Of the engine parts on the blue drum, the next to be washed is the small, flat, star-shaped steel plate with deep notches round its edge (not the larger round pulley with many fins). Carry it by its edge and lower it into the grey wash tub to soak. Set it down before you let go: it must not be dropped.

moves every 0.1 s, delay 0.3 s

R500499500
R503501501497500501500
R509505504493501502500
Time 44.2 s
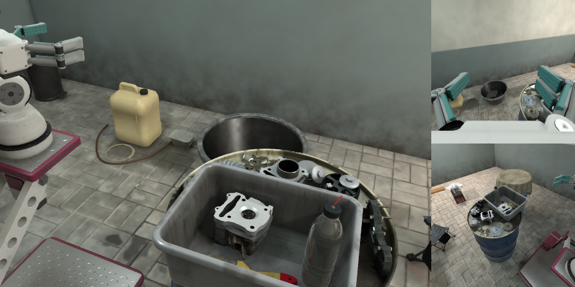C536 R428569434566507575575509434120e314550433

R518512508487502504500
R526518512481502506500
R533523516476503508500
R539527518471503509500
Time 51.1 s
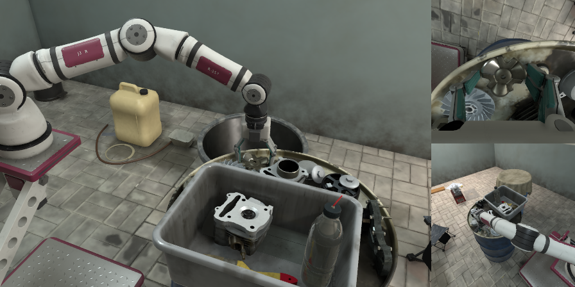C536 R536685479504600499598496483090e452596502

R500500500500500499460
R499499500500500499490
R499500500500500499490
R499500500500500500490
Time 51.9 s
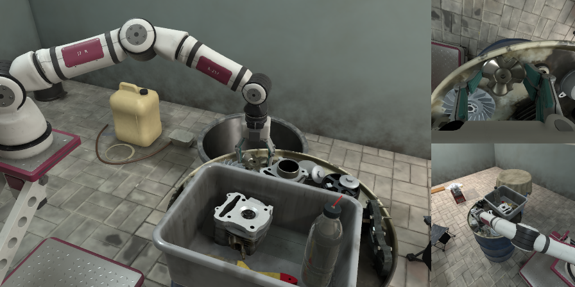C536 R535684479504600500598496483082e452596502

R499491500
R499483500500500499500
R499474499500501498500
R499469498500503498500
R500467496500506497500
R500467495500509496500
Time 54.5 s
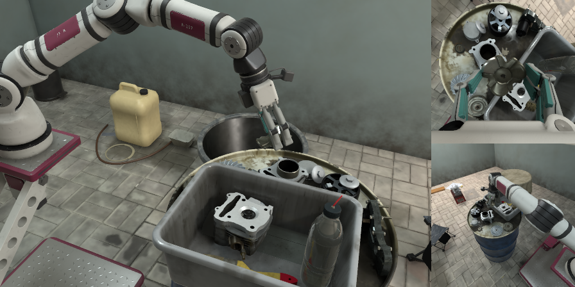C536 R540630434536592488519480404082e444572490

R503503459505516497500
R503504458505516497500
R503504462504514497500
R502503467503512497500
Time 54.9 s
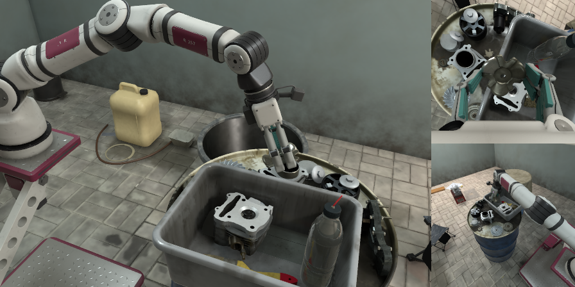C536 R542632416537592486493487401082e447578477

R501501476502509497500
R501500484502506498500
R500499492501503499500
hold
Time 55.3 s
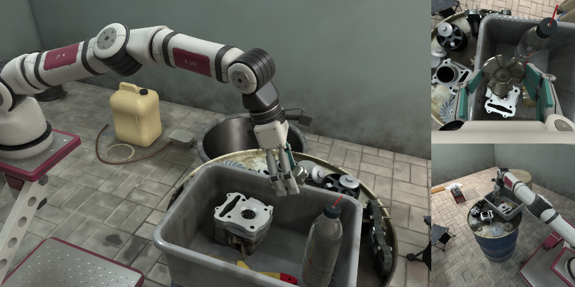C536 R543634400537591483472494404082e448588458

hold
hold
R500504499
R501511498499501501500
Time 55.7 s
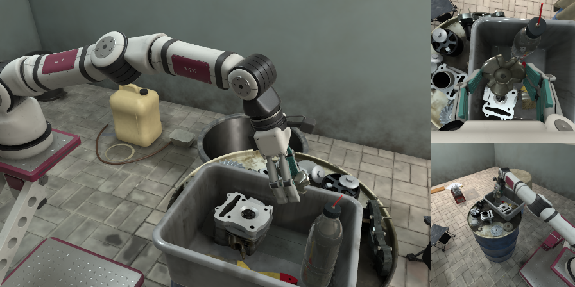C536 R544635397537591483469495405082e448590455

R501521496497501502500
R502527494496501502500
R503534493496501502500
R502536493497501502500
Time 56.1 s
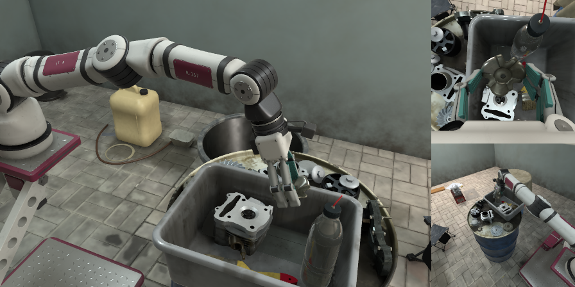C536 R544640396536591481468493405082e449593455

R501534495498501502500
R499529496
R499528497499500501500
R498528498
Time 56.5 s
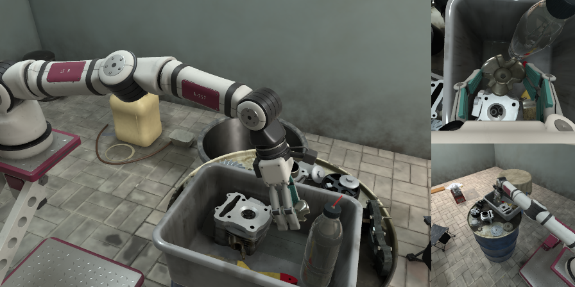C536 R546656394532592477467488406082e451603453

R498528498
R498525498501500500500
R498519498501500501500
R498512498
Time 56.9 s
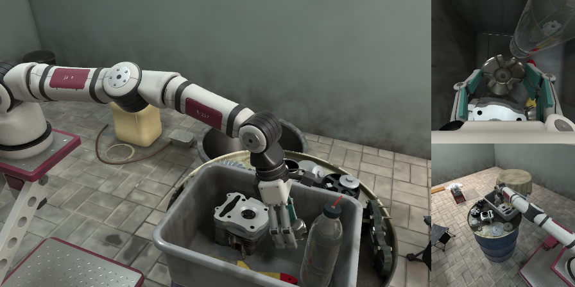C536 R546668393531592476467487406082e452607454

R498505499
hold
hold
R499498500
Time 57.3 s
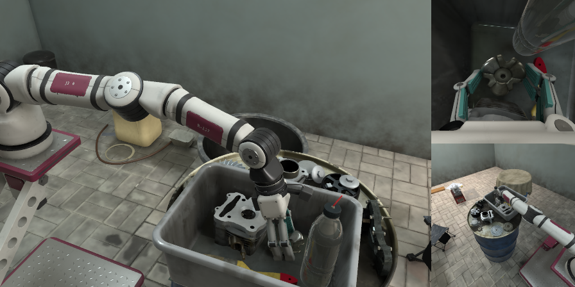C536 R545676392530592477468487406082e452613452

R499500500
R498503500
R498503500
R499503500
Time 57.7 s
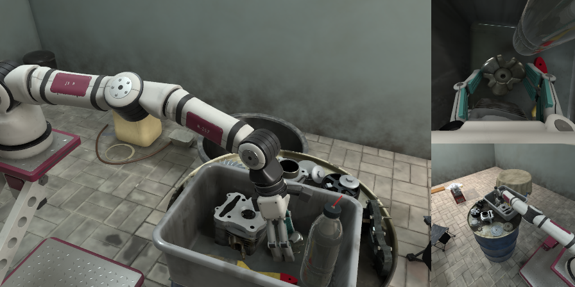C536 R545676392530592477467487406082e452613452

R499503499
R499497500
hold
hold
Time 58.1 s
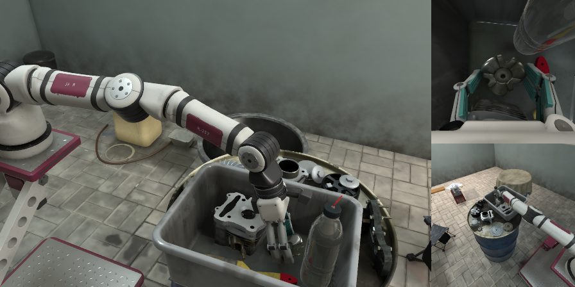C536 R545678392530592477468487406082e452614452

R498499500
hold
hold
R499497500500500500507
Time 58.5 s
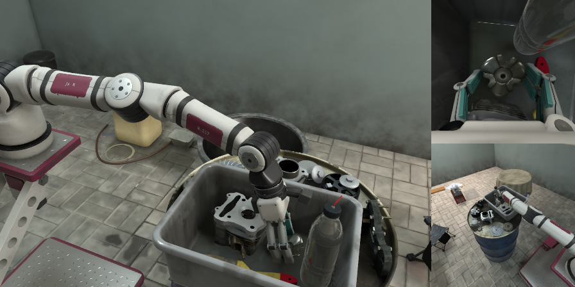C536 R545678392530592477467487406082e452613452

R499498500
hold
R499499500
R499499500
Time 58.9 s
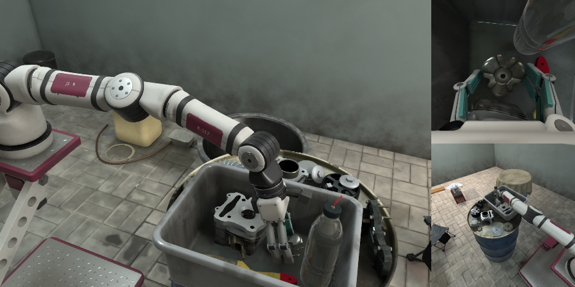C536 R545678392530592477467487406082e452613452

R498500499
R498501499
R499501500
R499502500
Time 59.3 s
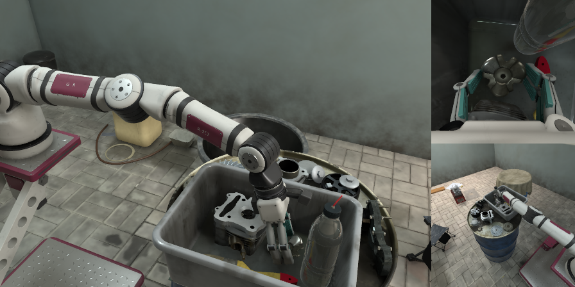C536 R545678392530592477467487406083e452614452

R499502500
R499501500
R499500500
hold
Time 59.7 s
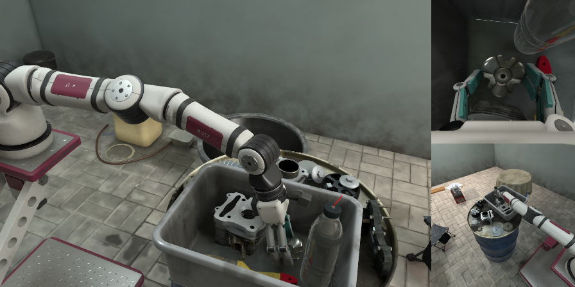C536 R545680392530593477467487406083e452615451

hold
hold
R499498500500500500510
R499498500500500500509
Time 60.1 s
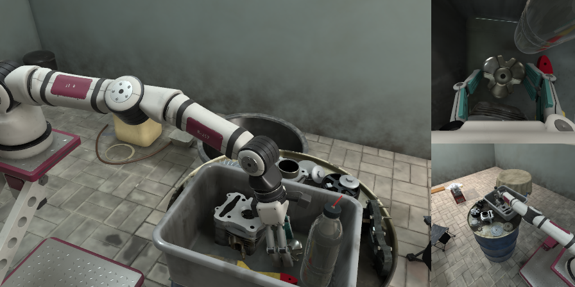C536 R545680392530593477467487406083e452615451

hold
hold
R499495501
R499488501
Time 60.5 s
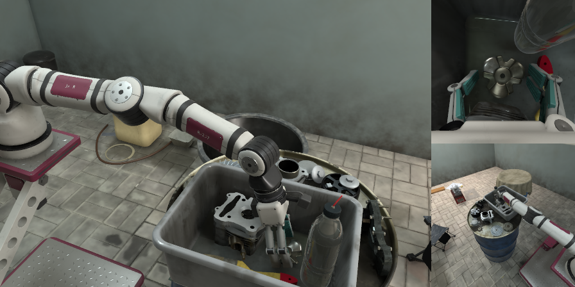C536 R545680392530593477467487406092e452615451

R499481502
R498477502
R497472504
R496462505
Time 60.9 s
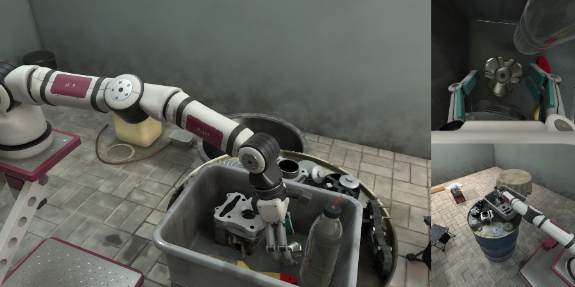C536 R545676392530593477467487406092e452613452

R494455507
R492451508501500500500
R490448509502500499500
R488447511503499499500
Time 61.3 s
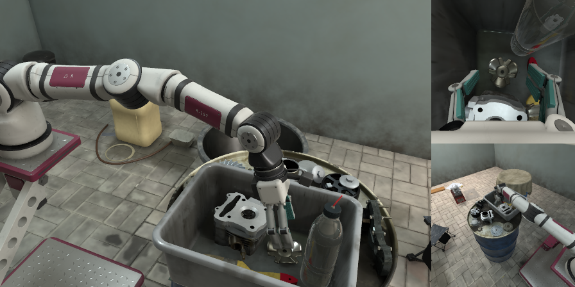C536 R544664394530592477467487406092e452606455

R484451513503499500528
R479454514503500500500
R476458515503500499500e489463523
R476463514503499499500e488468522
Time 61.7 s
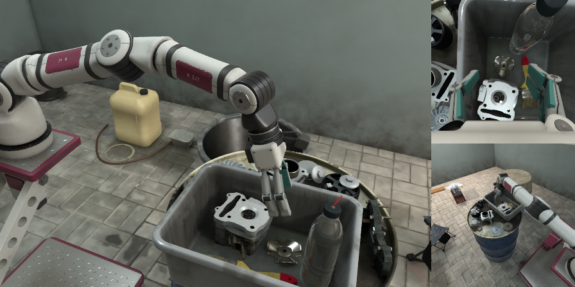C536 R540642398532593480468491406092e449590460

R479471513503499500500
R484481509
R490489505
R496494502
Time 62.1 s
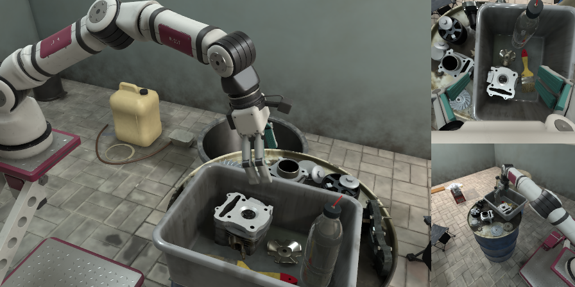C536 R530624405533593485469496405120e443571472

R498497500
hold
hold
hold
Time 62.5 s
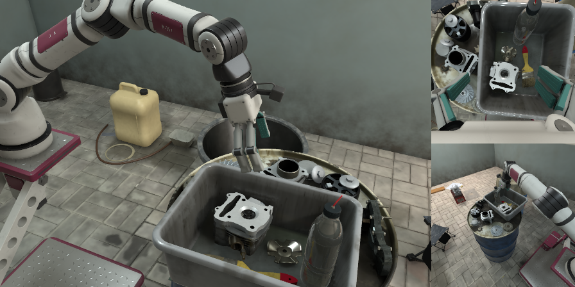C536 R528622407533593485469496405120e441569474

hold
hold
hold
hold
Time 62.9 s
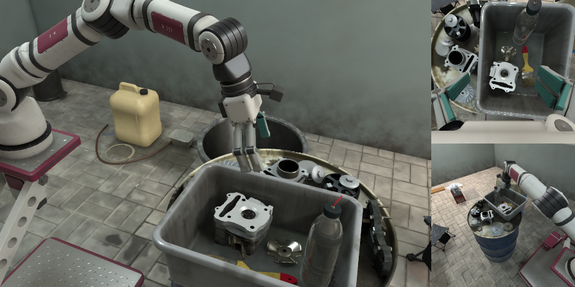C536 R528622407533593485469496405120e441569474

hold
hold
hold
hold
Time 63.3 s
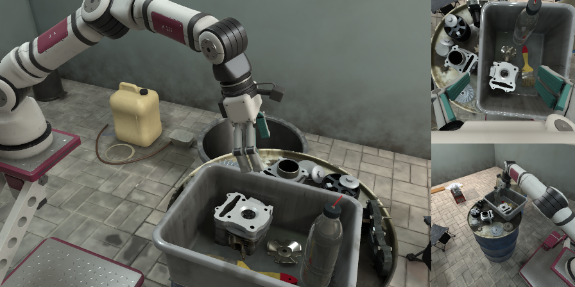C536 R528622407533593485469496405120e441569473

hold
hold
hold
hold
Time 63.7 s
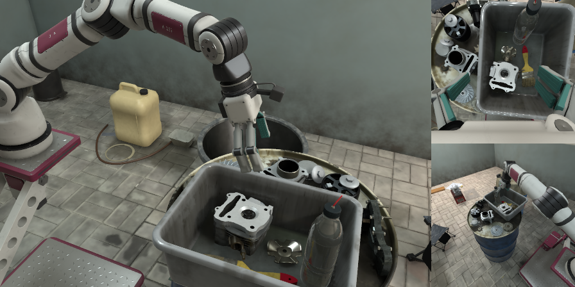C536 R528622407533593485469496405120e441569473

hold
hold
hold
hold
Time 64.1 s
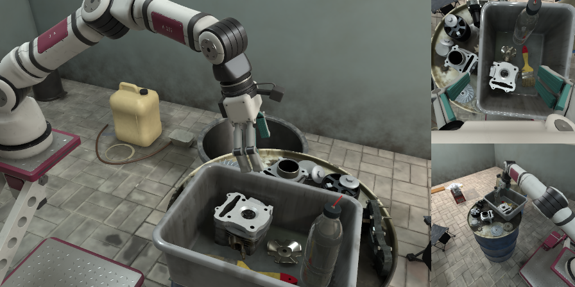C536 R528622407533593485469496405120e441569473

done
